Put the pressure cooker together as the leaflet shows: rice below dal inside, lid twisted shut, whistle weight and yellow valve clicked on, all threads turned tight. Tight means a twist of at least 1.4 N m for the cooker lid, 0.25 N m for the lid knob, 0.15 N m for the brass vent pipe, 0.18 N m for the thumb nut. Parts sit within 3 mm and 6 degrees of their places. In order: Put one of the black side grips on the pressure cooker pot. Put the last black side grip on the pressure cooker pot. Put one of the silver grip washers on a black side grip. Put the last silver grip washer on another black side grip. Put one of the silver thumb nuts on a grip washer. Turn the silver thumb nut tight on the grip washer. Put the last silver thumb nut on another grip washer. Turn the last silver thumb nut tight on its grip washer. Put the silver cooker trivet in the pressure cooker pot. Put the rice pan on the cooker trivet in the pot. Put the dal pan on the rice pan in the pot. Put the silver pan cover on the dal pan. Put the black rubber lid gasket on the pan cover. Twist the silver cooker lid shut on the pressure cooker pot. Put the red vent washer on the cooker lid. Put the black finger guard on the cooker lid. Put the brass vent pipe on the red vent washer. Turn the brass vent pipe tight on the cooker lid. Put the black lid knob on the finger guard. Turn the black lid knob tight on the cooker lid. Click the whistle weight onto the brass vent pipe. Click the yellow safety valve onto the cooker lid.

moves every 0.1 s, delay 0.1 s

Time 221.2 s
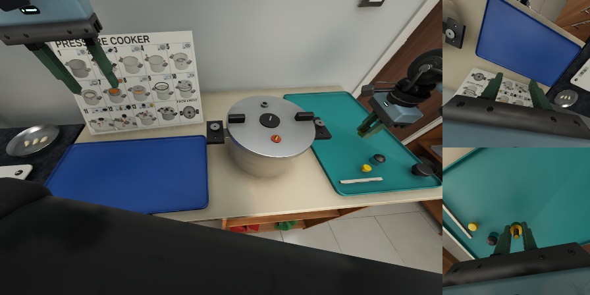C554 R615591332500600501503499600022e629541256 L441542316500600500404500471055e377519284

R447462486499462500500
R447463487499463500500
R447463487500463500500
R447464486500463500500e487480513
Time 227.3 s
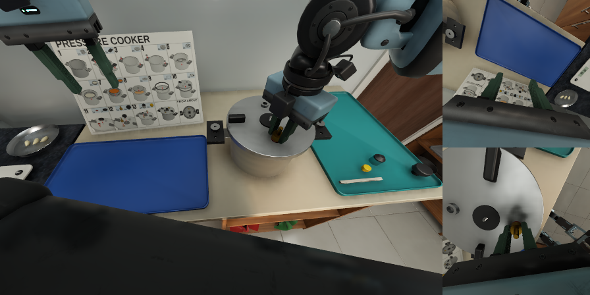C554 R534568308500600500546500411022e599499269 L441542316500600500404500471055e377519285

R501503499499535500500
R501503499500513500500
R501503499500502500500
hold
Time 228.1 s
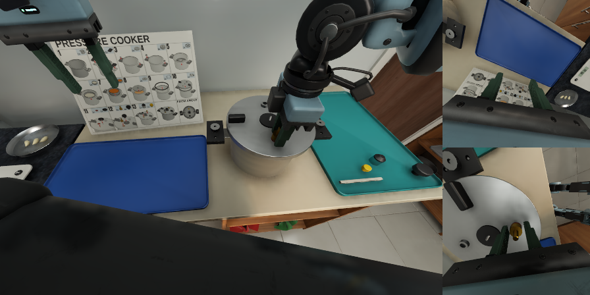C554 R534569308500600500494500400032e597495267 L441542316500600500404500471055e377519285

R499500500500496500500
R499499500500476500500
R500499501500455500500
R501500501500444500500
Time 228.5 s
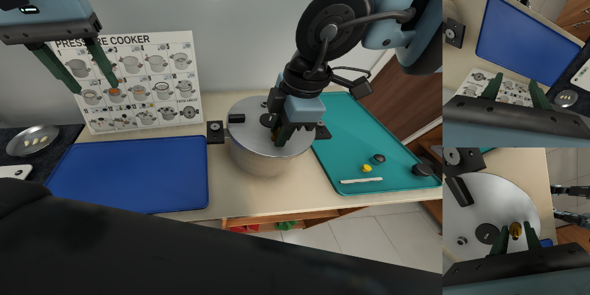C554 R534568308500600500508500400032e597496268 L441542316500600500404500471055e377519285

R500500500500442500500e506514506
R499500500500442500500
R499499500500442499500
R500500500500442499500
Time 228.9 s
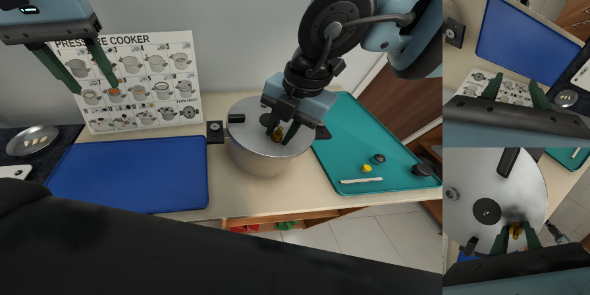C554 R534568308500600500580500440032e600503271 L441542316500600500404500471055e377519285

R500500500501442500500e504513505
R500500500500442500500
R500499500500442500500
R500500500500442500500e503512504
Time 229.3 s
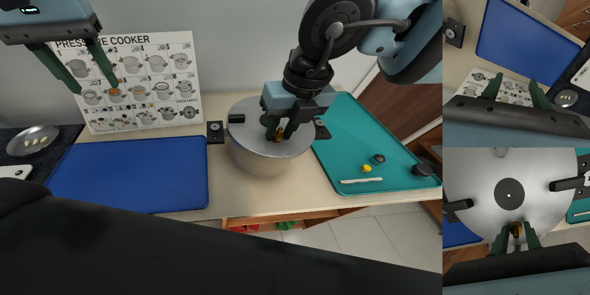C554 R534568308500600500598500521032e602509273 L441542316500600500404500471055e377519285

R500500501501443500500
R500499500501443499500
R500500500500442499500
R499500500500442499500e501511504
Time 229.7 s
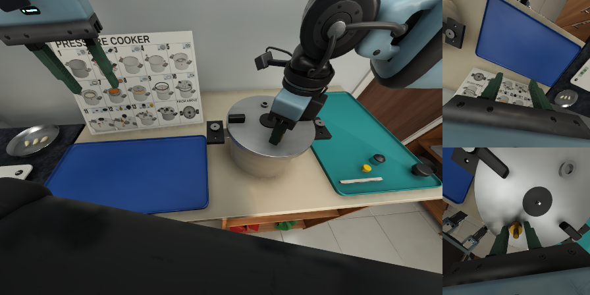C554 R534568308500600500549500587032e604514275 L441542316500600500404500471055e377519285

R499500500500442500500
R500499500500442500500e501507502
R500500500500442499500
R500499500500442499500
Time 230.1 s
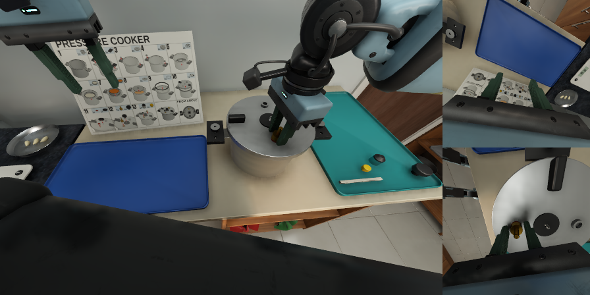C554 R534568308500600500466500594032e604519276 L441542316500600500404500471055e377519285

R500500500500442500500
R500500501500442500500
R500500500501446499468e500506502
R500499500501466500500
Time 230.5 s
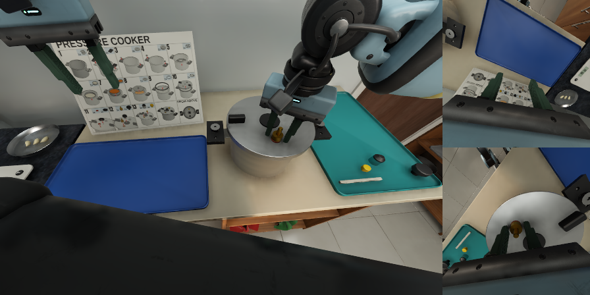C554 R534568308500600500406500535032e604524278 L441542316500600500404500471055e377519285

R500500500500487500500
hold
R499500500500504500500
R499500500500524500500
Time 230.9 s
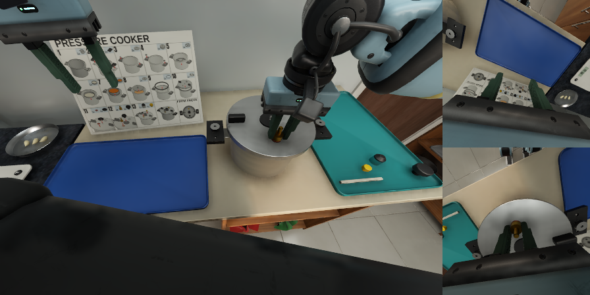C554 R534567308500600500400500505022e604524278 L441542316500600500404500471055e377519285

R499500500499546501500
R499500500499556501500e499489497
R499500500500558501500
R499500500500558501500
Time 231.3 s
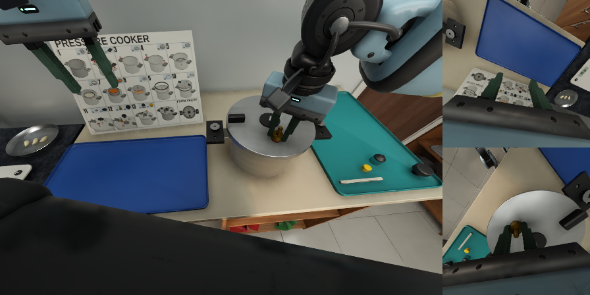C554 R534568308500600500418500557022e604521277 L441542316500600500404500471055e377519285

R499500500500558501500
R499500500500558501500e500489496
R499500500500558501500
R499500500500558501500
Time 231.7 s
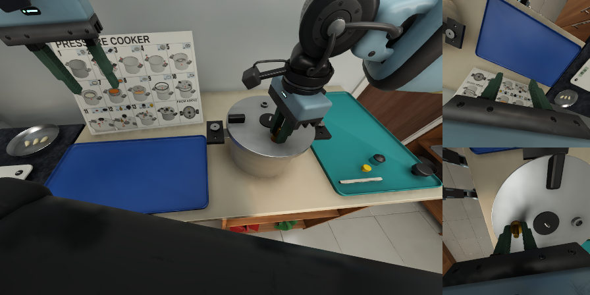C554 R534568308501600500489500599022e603517276 L441542316500600500404500471055e377519285

R499500500500558501500e500488495
R500500500500559501500
R500500500500558501500
R500500500500558501500e498487495
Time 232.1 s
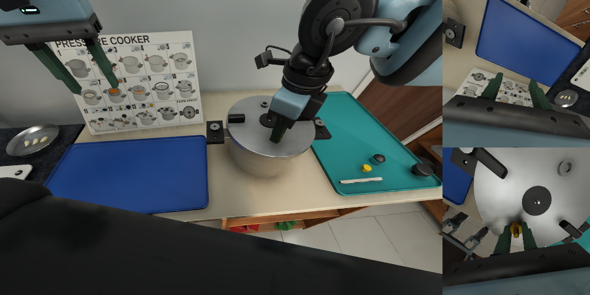C554 R534568308501600499568500573022e603512274 L441542316500600500404500471055e377519285

R500500500500558501500
R500500500500558501500
R500501500500559501500e496486494
R500501500500558501500
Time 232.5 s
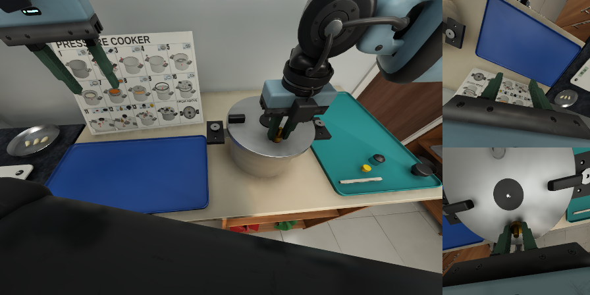C554 R534568308500600500600500496022e602507273 L441542316500600500404500471055e377519285

R500501500500558501500
R500501500500558500500
R500501500500558500500e493483493
R500501500500558501500
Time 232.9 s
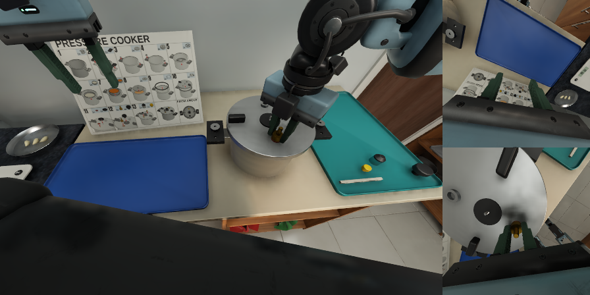C554 R534568308500600500563500422022e599501270 L441542316500600500404500471055e377519285

R500501500500554500500
R501501500500535500500
hold
hold
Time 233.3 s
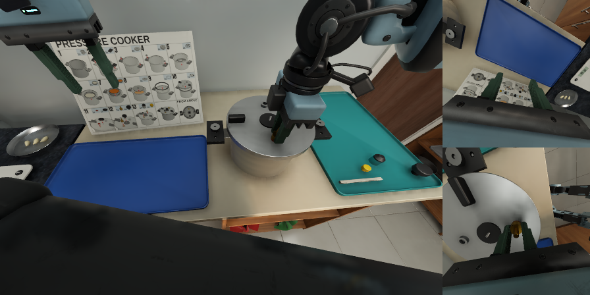C554 R534568308500600500496500400022e597495268 L441542316500600500404500471055e377519285

hold
R500501500500500500510
hold
hold
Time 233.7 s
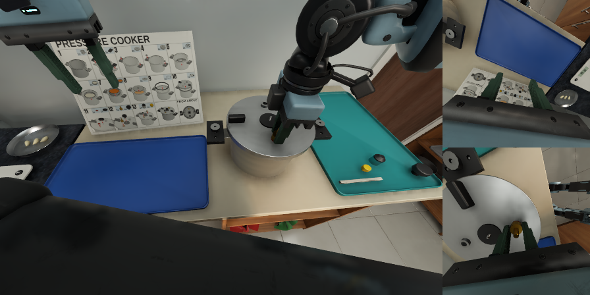C554 R534568308500600500493500400031e596495268 L441542316500600500404500471055e377519285

hold
R500499500500487500500
R500499500500464500500
R500500500500448500500e508513505
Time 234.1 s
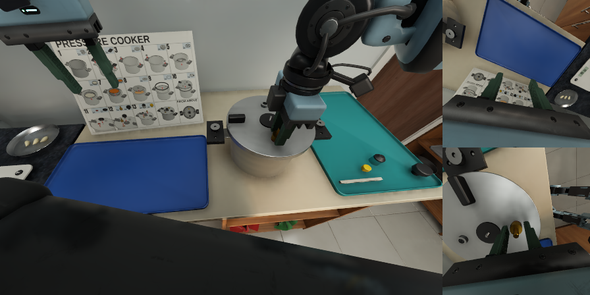C554 R534568308500600500508500400032e597496268 L441542316500600500404500471055e377519285

R500501500500442500500
R500500500500442500500
R500500500501442500500
R500500501501442500500e505513505
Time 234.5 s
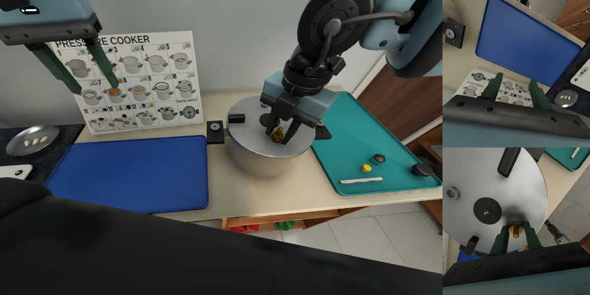C554 R534568308500600500580500440032e600502271 L441542316500600500404500471055e377519285

R500500500500442499500
R500500500500442499500
R500500500500442500500
R500500500500442500500e503512504
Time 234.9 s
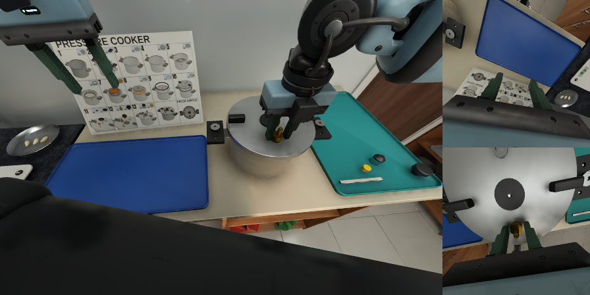C554 R534568308500600500598500520032e602508273 L441542316500600500404500471055e377519285

R500500500501442500500
R499500500500442500500
R500500500500442500500e502512504
R500500500500442499500
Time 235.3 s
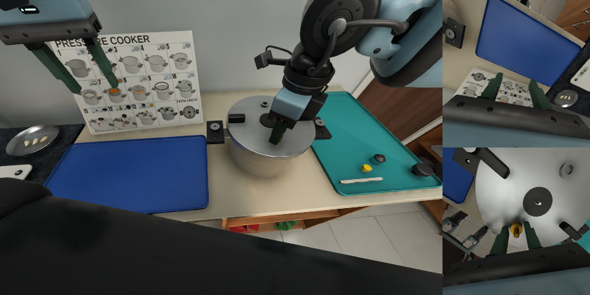C554 R534568308500600500549500587032e603514275 L441542316500600500404500471055e377519285

R500500500501442499500
R500500500501442500500e501510503
R500500500500442500500
R500500500500441499500
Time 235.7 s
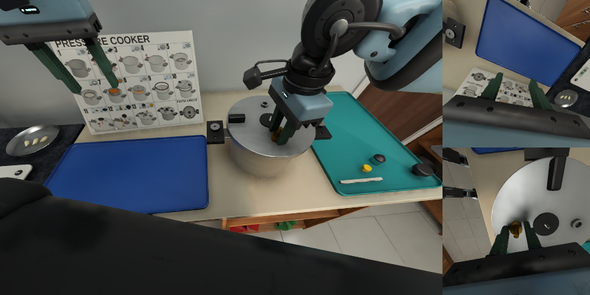C554 R534568308500600500466500594032e604518276 L441542316500600500404500471055e377519285

R500500500500441499500e499510504
R500500500500442499500
R499500500500443500500e500506502
R500501500500455500468
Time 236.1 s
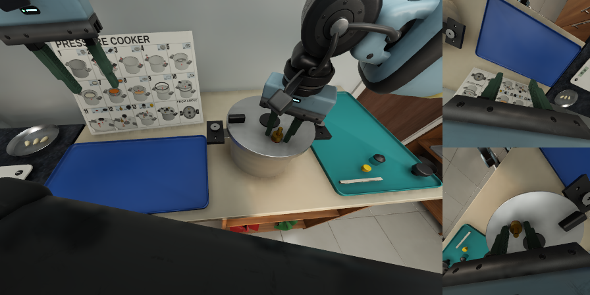C554 R534568308500600500406500535032e604523278 L441542316500600500404500471055e377519285

R500500501500478500500
R500500500500494500500
hold
R499500500500513500500
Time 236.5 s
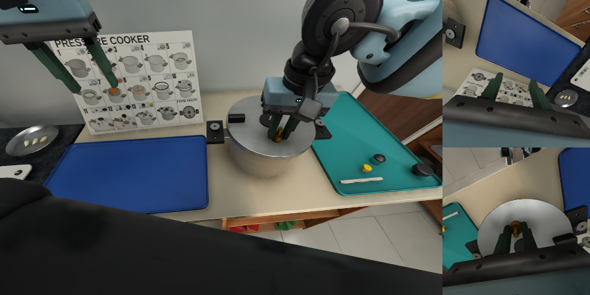C554 R534568308500600500400500505022e604524278 L441542316500600500404500471055e377519285

R499500500500536500500
R499500500500552500500
R499500500500557501500e499489497
R499500500500558501500
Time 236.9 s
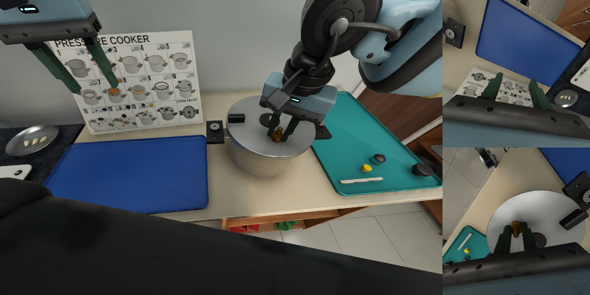C554 R534568308500600500418500557022e604523278 L441542316500600500404500471055e377519285

R499500500500558501500
R499500500500558501500e499490497
R499500500500558501500
R499500500500558501500
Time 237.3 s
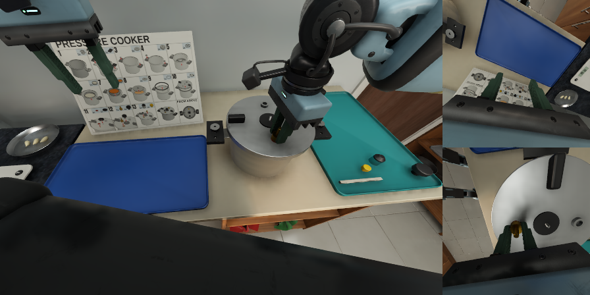C554 R534568308501600500489500599022e603518276 L441542316500600500404500471055e377519285

R499501500500558502500e500488495
R499501500500558502500
R499501500500558501500
R500501500500558501500
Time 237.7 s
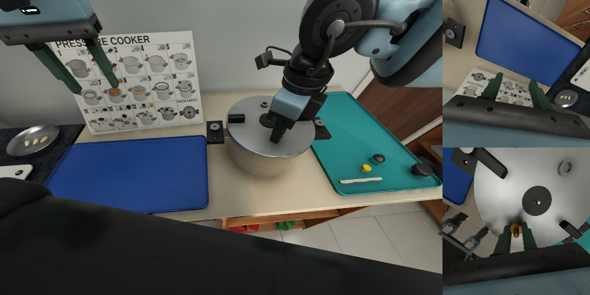C554 R534568308500600500568500573022e603513275 L441542316500600500404500471055e377519285

R500501500500558501500e497487495
R500501500500558501500
R500501500500558501500
R500501500500559501500e496486495
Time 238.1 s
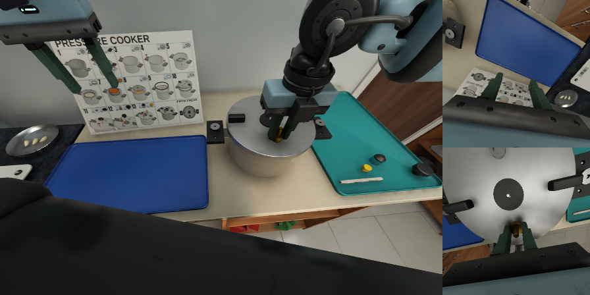C554 R534568308500600500600500497022e602508273 L441542316500600500404500471055e377519285

R500501500500558501500
R500501500500557501500
R500501500500557501500e494485493
R500501500500558501500
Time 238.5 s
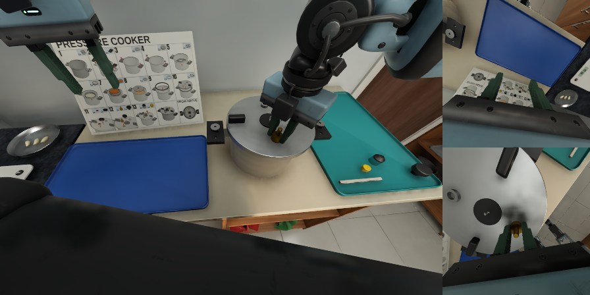C554 R534568308500600500563500423022e600502271 L441542316500600500404500471055e377519285

R500501500500559501500
R501501500500546501500
R501501500500523501500
hold
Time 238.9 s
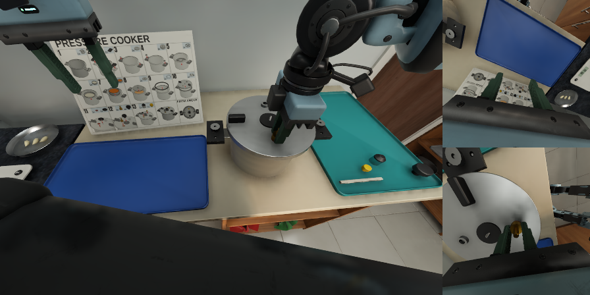C554 R534568308500600500496500400022e597496268 L441542316500600500404500471055e377519285

R501501500500500500500
hold
R501501500500499500510
hold
hold
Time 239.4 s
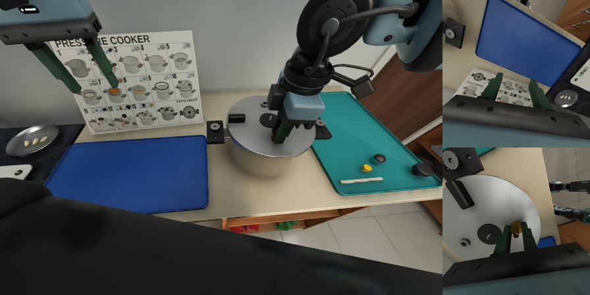C554 R534568308500600500494500400023e597495268 L441542316500600500404500471055e377519285

R500500500500500500500
R499500500500487500500
R499500500500465500500
R500500500500449500500e507512505
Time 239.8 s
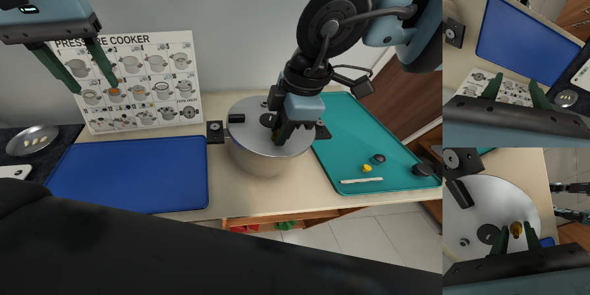C554 R534568308500600500501500400032e597496268 L441542316500600500404500471055e377519285

R500500500500443500500
R500499500501443500500
R500500500501443500500
R500500500500442499500
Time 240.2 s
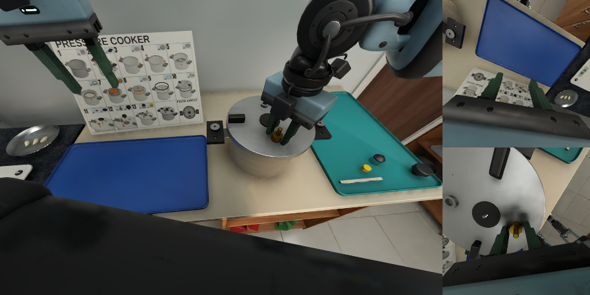C554 R534568308500600500572500430032e600502271 L441542316500600500404500471055e377519285

R500500500500442499500e503512505
R500500501500443500500
R500500500501443500500
R500500500501442500500e503512504
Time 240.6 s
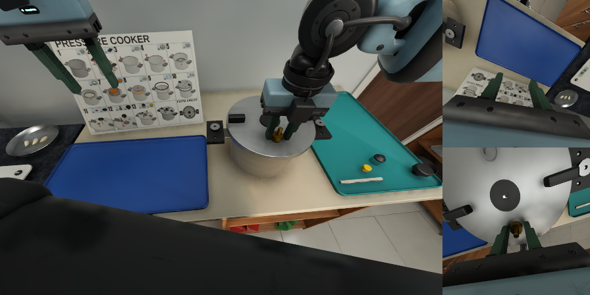C554 R534568308500600500600500507032e602508273 L441542316500600500404500471055e377519284

R500500500500443499500
R500500500500443499500
R499500500500442500500e502512504
R500500500500442500500
